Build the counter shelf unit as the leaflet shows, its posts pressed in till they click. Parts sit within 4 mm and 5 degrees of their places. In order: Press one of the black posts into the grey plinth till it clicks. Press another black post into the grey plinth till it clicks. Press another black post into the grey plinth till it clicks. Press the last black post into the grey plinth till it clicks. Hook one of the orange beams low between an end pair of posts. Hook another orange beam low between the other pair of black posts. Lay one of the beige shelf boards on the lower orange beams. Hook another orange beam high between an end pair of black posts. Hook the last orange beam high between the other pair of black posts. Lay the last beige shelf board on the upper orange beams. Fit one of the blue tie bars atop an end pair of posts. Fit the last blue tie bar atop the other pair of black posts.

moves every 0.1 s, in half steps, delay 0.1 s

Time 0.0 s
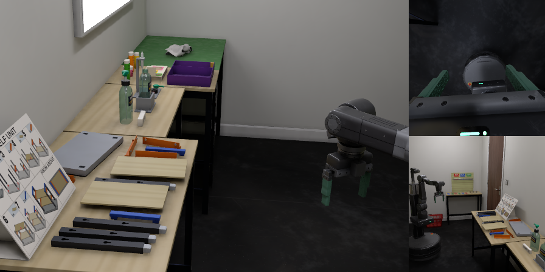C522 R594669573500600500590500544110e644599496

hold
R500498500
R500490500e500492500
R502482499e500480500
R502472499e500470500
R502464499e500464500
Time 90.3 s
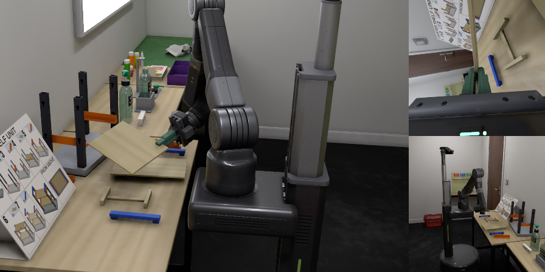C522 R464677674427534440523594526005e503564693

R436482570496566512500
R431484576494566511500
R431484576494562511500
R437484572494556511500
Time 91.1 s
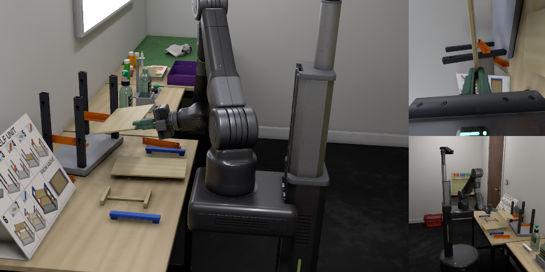C522 R441671702404521517521598496005e503564693

R492498504
R497498500502502501500
hold
R500498497503500500500
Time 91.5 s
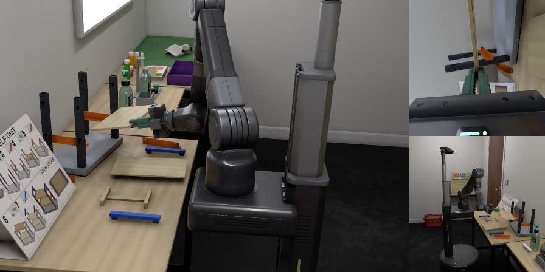C522 R439671705405520523519598493005e501565692

hold
R497498498
R479498501504498501500
R460500507
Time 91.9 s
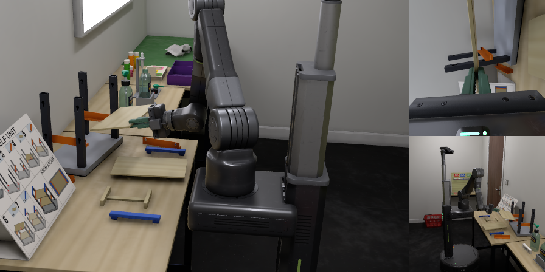C522 R438671704405521523520598494005e501564692

R443502512
R435502515
R432502516
R432502516
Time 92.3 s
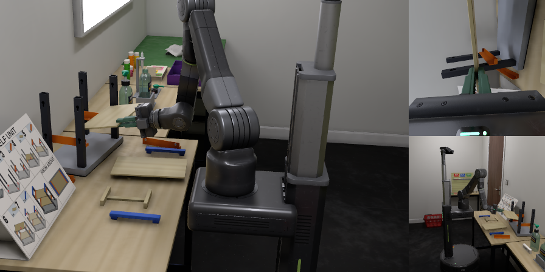C522 R425671708405520523520598495005e493566691

R432502516
R432500516
R432498516499500502500
R433496514496502502500
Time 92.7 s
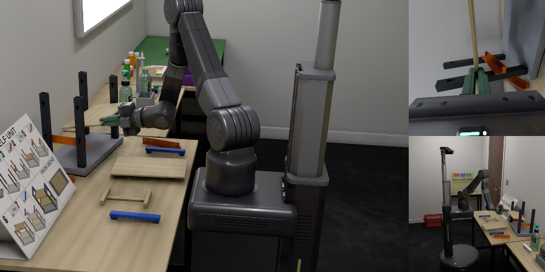C522 R410672712405521522520598495005e483568688

R439496514495502504500
R447498512495502504500
R468508506
R490516497
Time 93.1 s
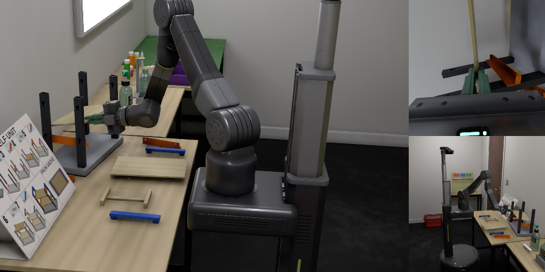C522 R397673715405520523518598490005e476570686

R501520496
R504518498
R505512504
R505508506
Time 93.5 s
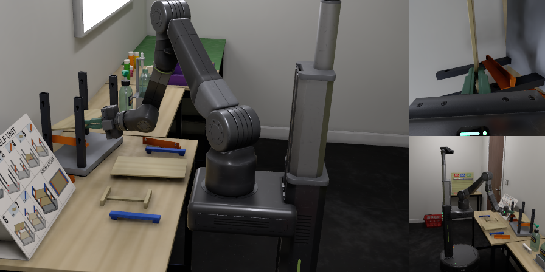C522 R397677715405520523518598490005e474574688

R505510504504500501500
R504516501507498501500
R502522497508498499500
R502524494508498499500
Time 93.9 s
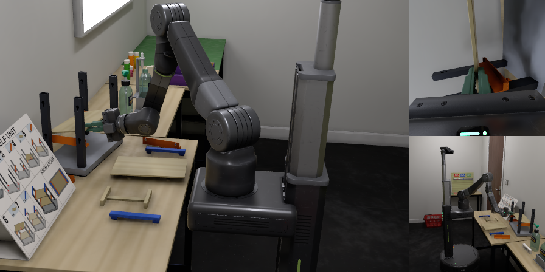C522 R397681716405520522519598493005e473577690

R499520494
R497516498503500500500
R496510499
R496504499
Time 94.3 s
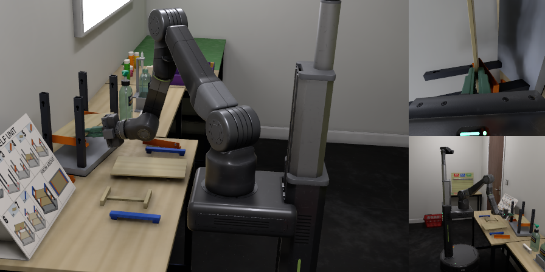C522 R397685715405520523519598495006e471581693

hold
hold
hold
R496500499501500498525
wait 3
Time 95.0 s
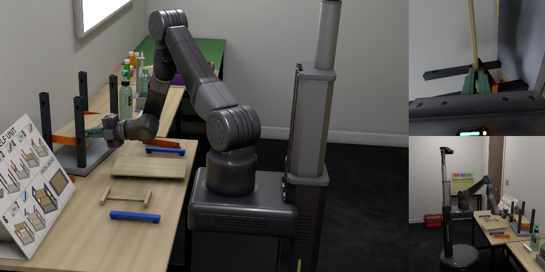C522 R397685715405520522519598495005e471582693

hold
hold
hold
R501498498
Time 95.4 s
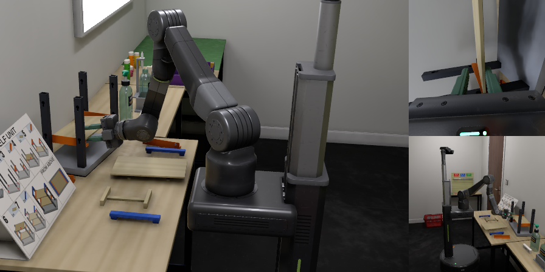C522 R396686715405520522520598496031e471582693

R500504500
R501516498
R501524498
R501526498
R514518495
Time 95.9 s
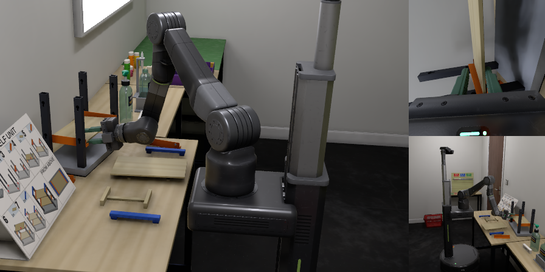C522 R396689715405520523520598496031e470585694

R533506490
R547496488501498498490
R551494489502494497500
R554498499507486491500
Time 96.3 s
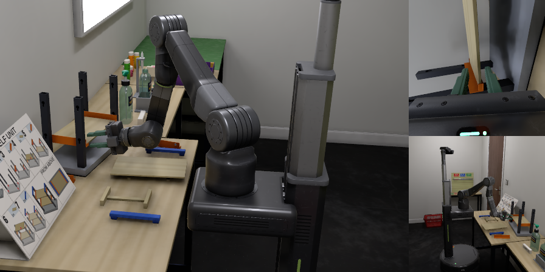C522 R400692714405520522520598496030e472586697

R557502511515474481500
R562504528521464473500
R565508543524460468500
R567512554530460465500
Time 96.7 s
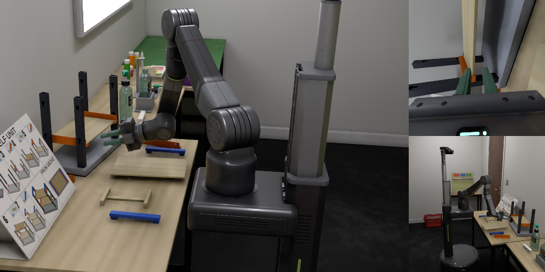C522 R414692717405531508531594510020e482581699

R569512561532460462500
R571512565532460459500
R572512571531462456500
R574510575530462455500
